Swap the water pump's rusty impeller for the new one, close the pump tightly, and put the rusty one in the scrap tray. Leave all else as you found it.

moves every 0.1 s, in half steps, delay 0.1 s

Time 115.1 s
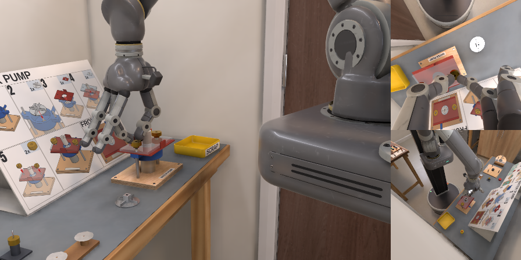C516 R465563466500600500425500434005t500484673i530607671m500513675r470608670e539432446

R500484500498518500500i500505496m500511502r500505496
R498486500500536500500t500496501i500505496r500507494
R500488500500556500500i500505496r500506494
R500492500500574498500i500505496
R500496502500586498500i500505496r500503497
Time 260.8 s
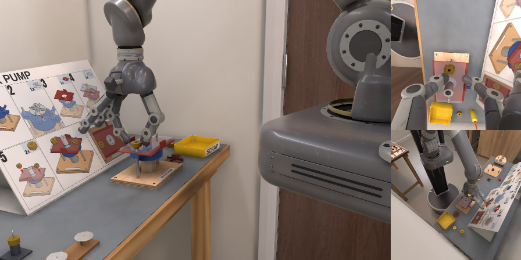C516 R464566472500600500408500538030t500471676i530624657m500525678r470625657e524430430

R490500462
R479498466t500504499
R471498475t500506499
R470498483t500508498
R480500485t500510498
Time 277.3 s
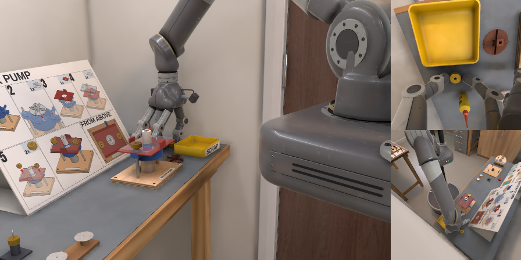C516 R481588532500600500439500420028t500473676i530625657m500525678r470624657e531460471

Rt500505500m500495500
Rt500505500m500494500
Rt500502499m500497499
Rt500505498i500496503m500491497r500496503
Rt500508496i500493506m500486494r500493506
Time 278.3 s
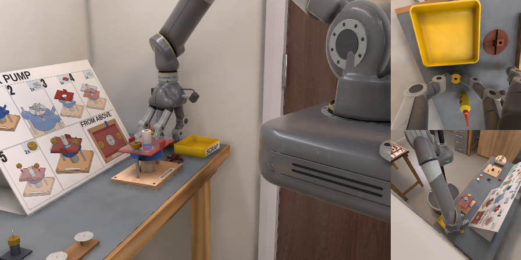C516 R481587533500600500439500420018t500478675i530613666m500520678r470613666e531460471

R499464496500502500500i500492505r500492505
R497442491500504500500i500492505r500492504
R498420488500508500500i500492504r500492504
R497406477500510500500i500492504r500493504
R496404463500510500500i500493504
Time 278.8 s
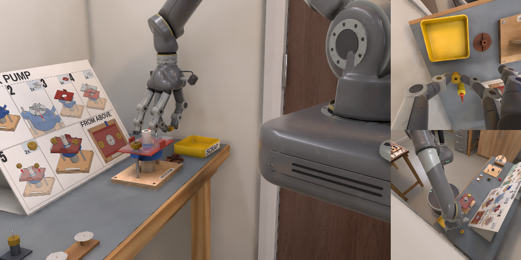C516 R480569529500600501435500424018t500478675i530599674m500520678r470599673e534449464

R493420444498512500500r500495503
R490444423498512500500
R487468405498512498500
R485486386498512498500
R485502386500512500500
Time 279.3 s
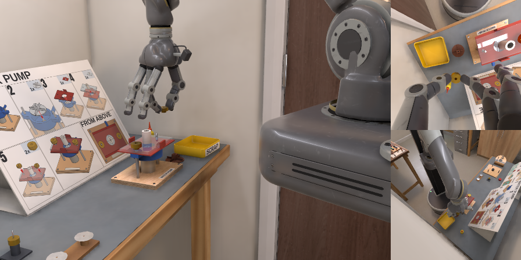C516 R477556507500600500427501431018t500478675i530595677m500520678r470595676e536433447

R489514403500510500500
R491524428498508500500
R493528454
R497524477498502500500
R500516490498502500500
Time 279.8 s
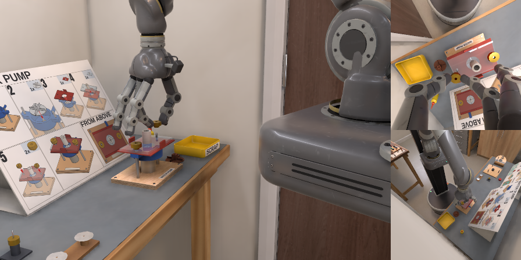C516 R475561489500600501423501436018t500478675i530595677m500520678r470595676e535430441

R500508498
hold
hold
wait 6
R500502500
hold
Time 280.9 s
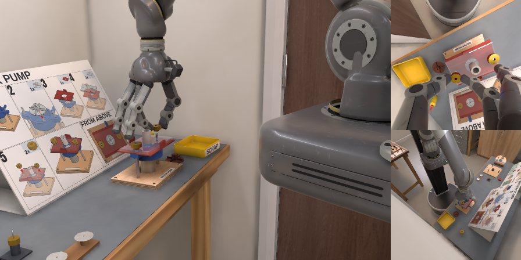C516 R475563489500600500423500437018t500478675i530595677m500520678r470595676e534430441

R500504500
R500506500
R500510500
R500510500
R500508500
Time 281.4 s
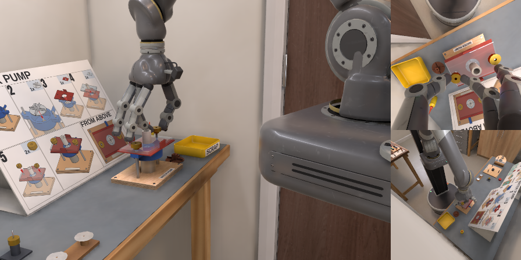C516 R475564489500600500423500437018t500478675i530595677m500520678r470595676e534431442

R500506500
hold
R500504500
R500502500502500500500
hold
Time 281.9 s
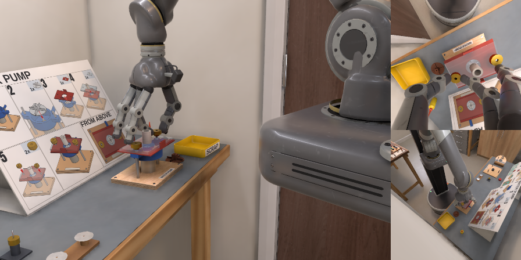C516 R475566489500600499422500437018t500478675i530596676m500520678r470595676e533432443

hold
R500502500500518500500
R500500500500542500500
R498500500500570498500
R498502500500592498500
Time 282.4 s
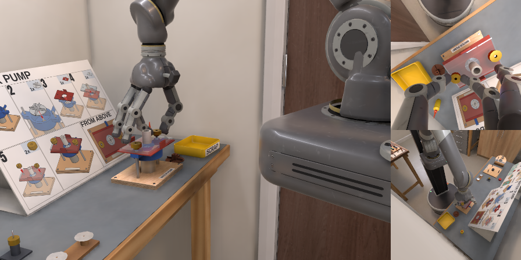C516 R475566489500600500410499456018t500478675i530595676m500520678r470595676e531431441

R498500500502602500500
R500500500502604500500
R500502502500604500500
R500502502500606500500
R500500502500604500500
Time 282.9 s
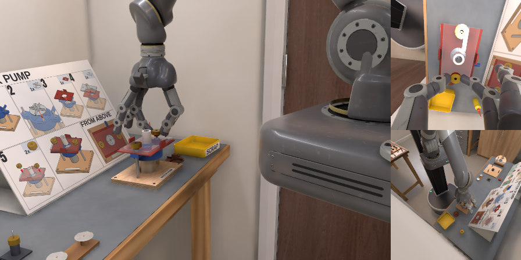C516 R475566489500600500409500541018t500477675i530595677m500519678r470595676e527431436

R500500502500604500500
R500502502500604500500
R500502502500596500500
R500500502500560500500
hold
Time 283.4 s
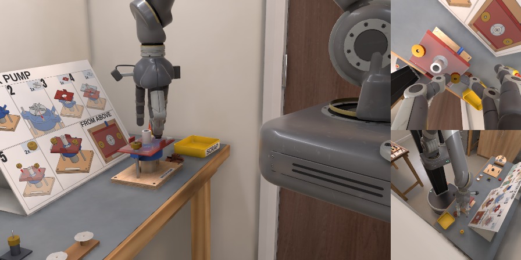C516 R475566489500600500484500599018t500477676i530595677m500519678r470595676e520432430

hold
hold
Rt500505499m500493498
R500502500500492500500t500500501m500499500
R500502500500462500500t500499500m500501500
R500502500500428500500t500498500m500503500
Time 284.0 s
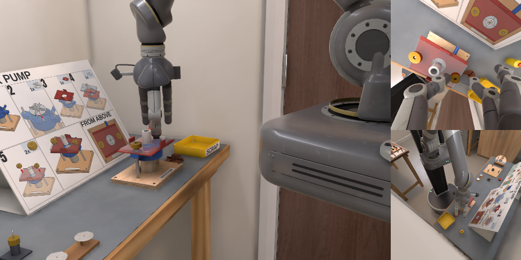C516 R475566489500600500491500600020t500476676i530595677m500519678r470595676e520432430

R500502500500406500500t500496499m500504499e516498515
R500500500500398500500
R500498500500398500500m500502500
R502498500500410500500t500501500i500512493m500502501r500512494
R510500498500446500500t500501500i500517491r500517491
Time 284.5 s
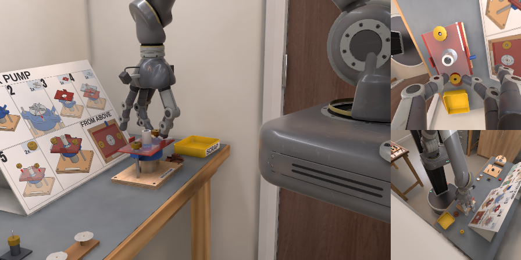C516 R475566489500600500415500552028t500472676i530595676m500524678r470595676e526431435

R518500499500482500500i500520487m500501500r500520488
R525500506i500516489r500516489
R528500515i500511491r500511491
R530500517
R520500517i500503498m500494498
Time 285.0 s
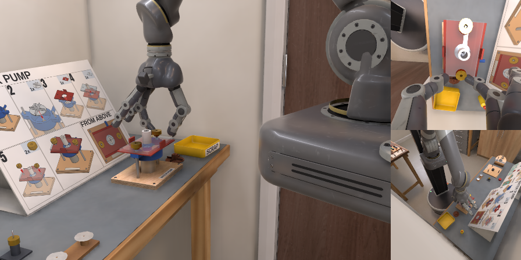C516 R480566491500600501407500538034t500473676i530619662m500530679r470619662e529430436

R470500526m500493498
R426500533i500501499m500498500r500502499
R443504513i500501499r500502498
R484502485i500502498m500501501r500502499
R505498468t500500501i500505496m500501500
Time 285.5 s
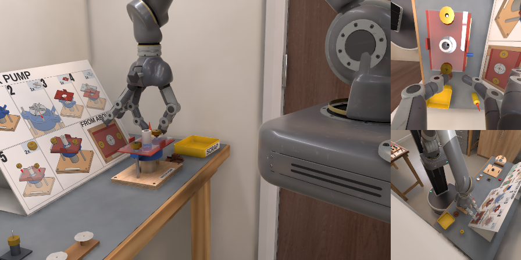C516 R472566497501600500408501538029t500472676i530621661m500525678r470623658e524435440

R502500462
R490500460t500501500i500502498
R480500462
R474500470t500506498
R484500475t500507498
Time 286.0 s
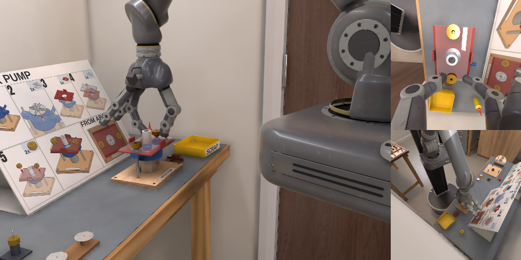C516 R471566488500600500408500538034t500467677i530624658m500525678r470624658e524432435

R516500476t500507498
R548498477t500506498
R543498495t500501500r500501499
R520500517t500499500i500501499
R504502529t500498501
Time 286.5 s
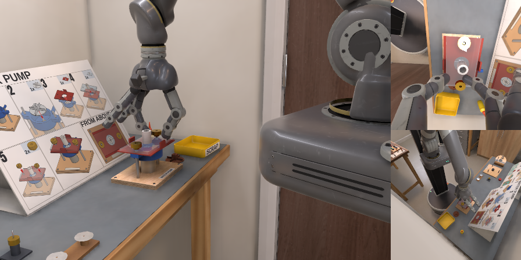C516 R477566483500600501408500538027t500474675i530624658m500526678r470624658e528429433

R507500535
R520500529
R527500524m500496499
R529500519m500494499
R520500517m500493499
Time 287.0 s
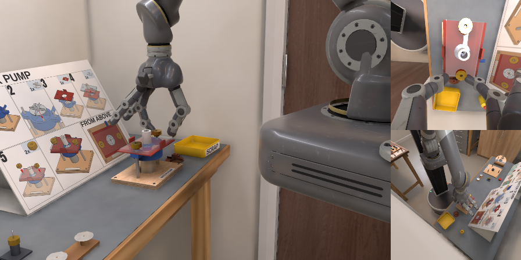C516 R480566491500600500408500538034t500473676i530625657m500530679r470623658e529430437

R472500526m500493499
R426502533m500499500
R441504513m500501500
R484500485m500502500r500502498
R507496469
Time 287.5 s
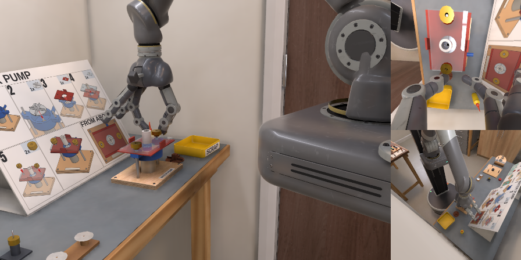C516 R472567497501600500408501538028t500472676i530625657m500524678r470623658e524435440

R502500462
R488500462
R479500464t500503499
R477500468t500506498
R484500475t500508498
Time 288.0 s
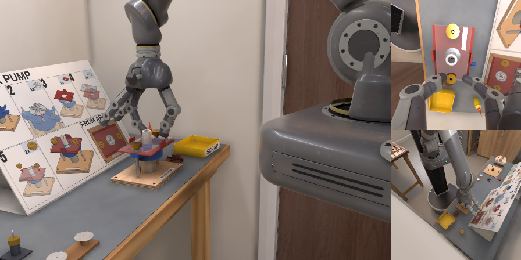C516 R472566489500600500408500538035t500467677i530625657m500525678r470623659e525432436

R516500476t500508498
R548500477t500506498
R543498495t500501500
R518498515t500498500
R504502529t500498501
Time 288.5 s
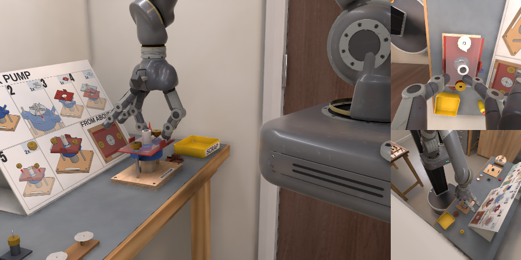C516 R477566484500600500408500538028t500474675i530625657m500526678r470623659e528429433

R509500536
R519500531m500498500
R527500524
R527500518m500494499
R518500517m500493498
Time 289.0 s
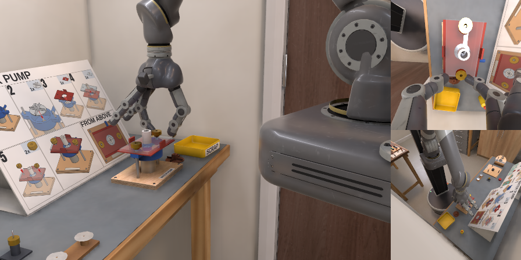C516 R480566491500600500408500538034t500472676i530625657m500530679r470623659e529430437

R472500526m500493498
R428500535m500499500
R440502523m500501501
R479502507m500502501
hold
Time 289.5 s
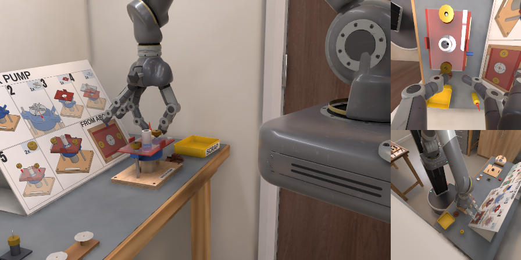C516 R471567498501600500408501538028t500472676i530625657m500525678r470623659e524436441

hold
R502500490
R504500476
R505498468
R502500460t500499500
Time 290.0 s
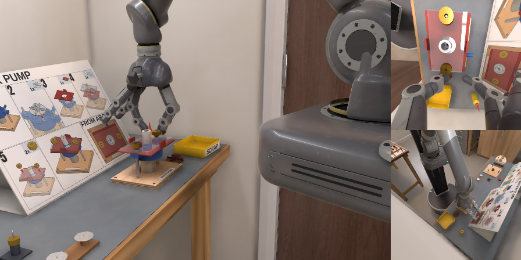C516 R473566495500600501408500538029t500472676i530625657m500525678r470623659e525434439

R490500460
R479500466t500503499
R476500472t500505499
R484500475t500507499
R516500474t500508498
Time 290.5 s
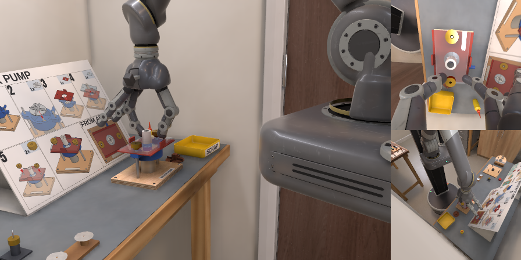C516 R471566487500600500408500538034t500467677i530625657m500525678r470623659e524432435

R546500477
R541498496t500501500
R518500517t500498501
R504502529
R509500536t500499500
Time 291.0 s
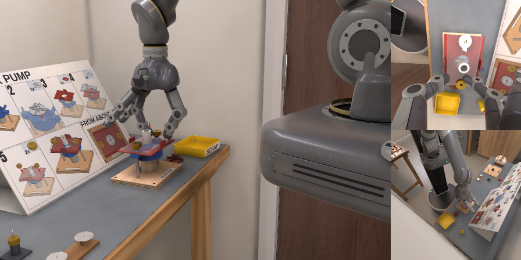C516 R477566484500600500408500538029t500474676i530625657m500526678r470623659e528429434

R519500531m500498499
R527500524
R527500518m500494498
R520500517m500493498
R472500526m500493498
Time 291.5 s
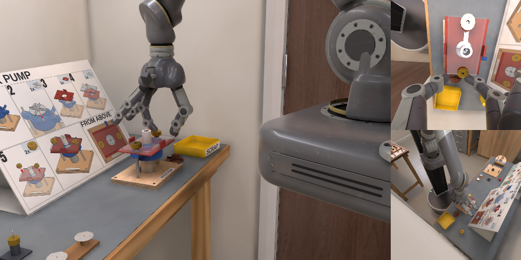C516 R481566492500600500408500538033t500473676i530625657m500530679r470623659e530430437

R428500533m500498500
R441502513m500501501
R482502485m500502501
R505498468
R502500460
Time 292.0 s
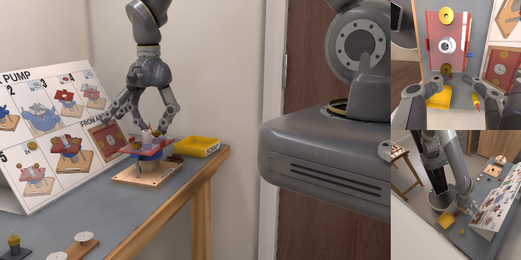C516 R472566496501600500408500538029t500472676i530625657m500525678r470623659e524434440

R490500462
R479500464
R474500470t500506499
R484500475t500507499
R518500476t500508498
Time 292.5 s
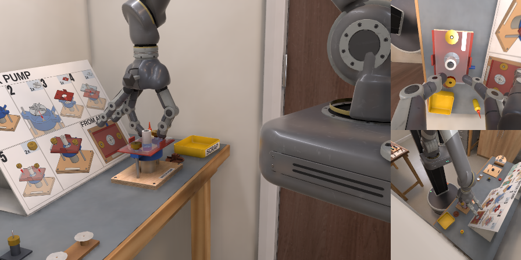C516 R471566487500600500408500538034t500468677i530625657m500525678r470623659e524432436

R548498477
R541498494
R518500517t500499500
R505502531t500498501
R509500536
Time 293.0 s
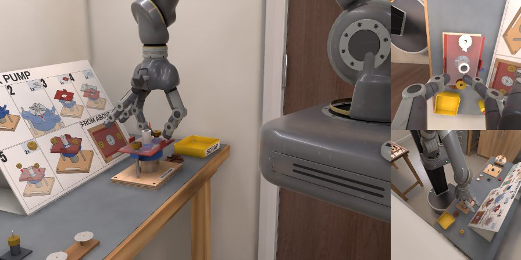C516 R477566484500600500408500538027t500475675i530625657m500526678r470623659e528429434

R520500529t500498501
R527500522m500496499
R527500518t500499500m500494498
R518500517m500493498
R472500526m500492498
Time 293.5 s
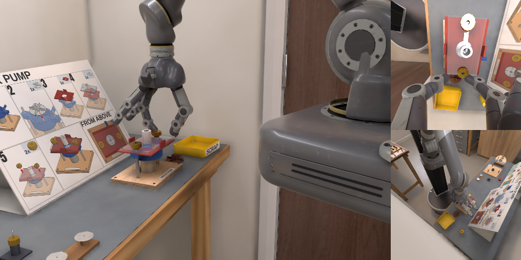C516 R482566492500600500408500538031t500473676i530625657m500528678r470623659e530430437

R428500533m500498500
R441502513m500501501
R484500485
R505498468
R502500460m500501500
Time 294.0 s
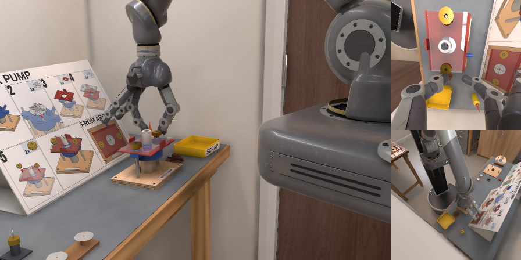C516 R472566496501600500408500538029t500472676i530625657m500524678r470623659e525434440

R490500462
R479500466t500504499
R476500470t500507499
R484500475t500508498
R518500476t500508498
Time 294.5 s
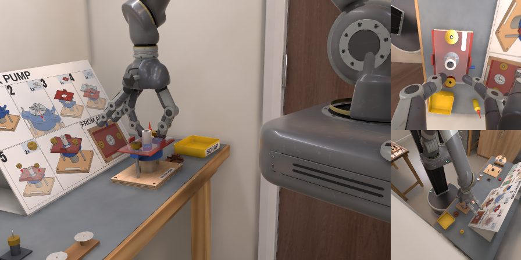C516 R471566487500600500408500538034t500468677i530625657m500525678r470623659e524432436

R548500475t500506498
R541498484t500501500
R515498494t500498501
hold
hold
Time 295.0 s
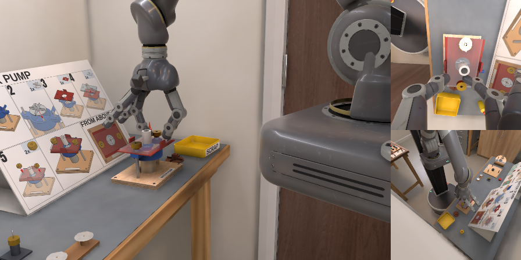C516 R476566482500600500408500538028t500474676i530625657m500525678r470623659e528429433

hold
hold
R500500512
R504500525
R505500531
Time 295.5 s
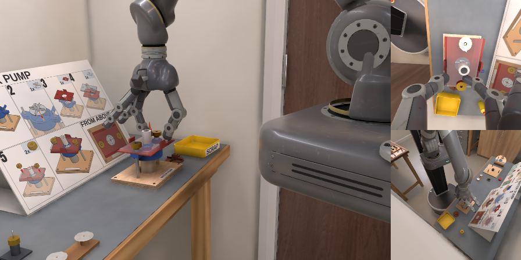C516 R477566483500600500408500538029t500473676i530625657m500525678r470623659e528429433

R509500534
R518500529
R527500522m500495499
R530500517
R518500517m500493498
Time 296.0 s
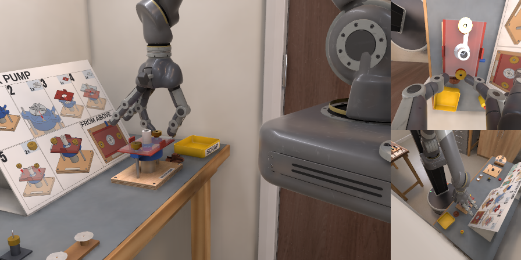C516 R480566491500600500408500538033t500473676i530625657m500530679r470623659e529430437

R470500526m500493498
R428500531m500499500e455534517
R442502511m500502501
R484500485
R507498469
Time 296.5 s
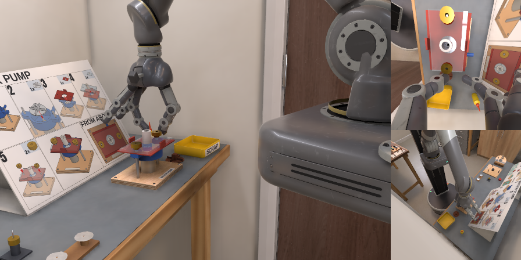C516 R472566497501600500408501538029t500472676i530625657m500525678r470623659e524435439

R502500460
R490500462t500501499
R479500466
R476500470t500506498
R484500475t500508498
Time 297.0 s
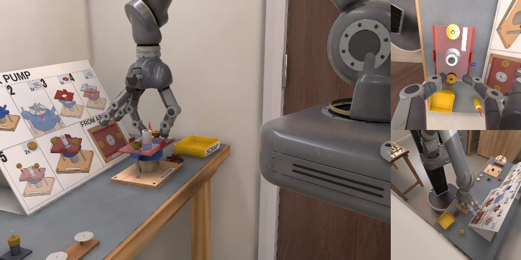C516 R472566489500600500408500538035t500467677i530625657m500525678r470623659e524433436

R518500474t500508498
R548498477t500506499
R543498495t500501500
R520500517t500498501
R503502531
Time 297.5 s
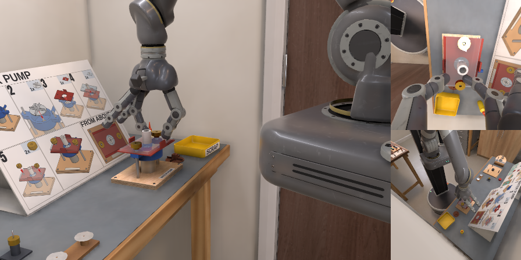C516 R477566484500600501408500538028t500474675i530625657m500526678r470623659e528429433

R507500535
R520500529
R527500522m500496499
R527500518m500494498
R519500519m500493498
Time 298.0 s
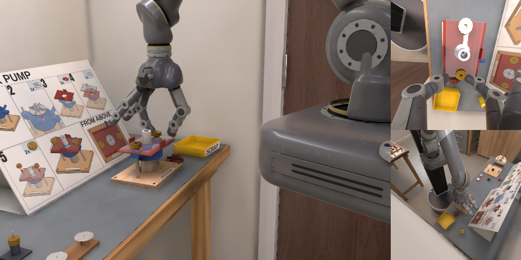C516 R480566491500600500408500538034t500473676i530625657m500530679r470623659e529430436

R472500526m500493498
R428500531m500499500
R442502511
R484500485m500502501
R505498470
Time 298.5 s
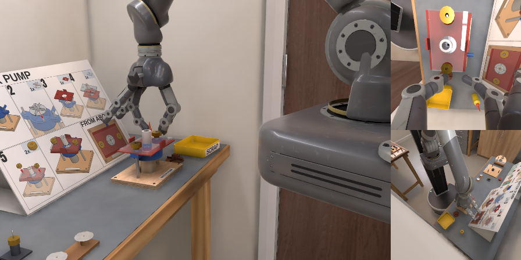C516 R472566497501600500408501538029t500471676i530625657m500524678r470623659e524434439

R504500462500498502500
R505502466500488502500
R510500475500474500500t500503499
R510500487500446500500t500504499
R505500497498420500500t500502499
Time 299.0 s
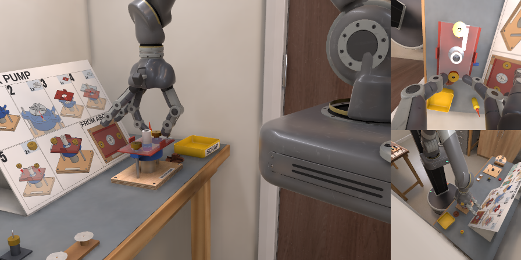C516 R474566490500600501404500528031t500471676i530625657m500525678r470623659e526432437

R502500500498408500500
R500500500500408500500
R500500498500416500500
R500500498500430500500
R500500500500460500500
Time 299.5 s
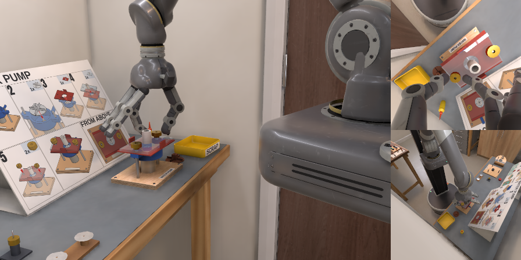C516 R475566489500600500414500449029t500473675i530625657m500525678r470623659e532432442

R500500500500486500500
hold
hold
hold
hold
hold
